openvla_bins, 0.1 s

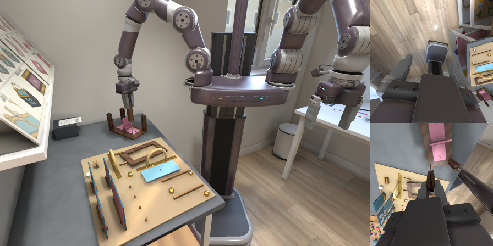R -287 -91 994, -1 89 46, 53 -38 76, 21. L 413 4 565, -1 89 45, -100 -1 -2, 94. Base. Camera 578, 1 -89 -45

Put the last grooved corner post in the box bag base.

128 137 133 128 128 128 1 128 128 128 128 128 128 255 128 128 128
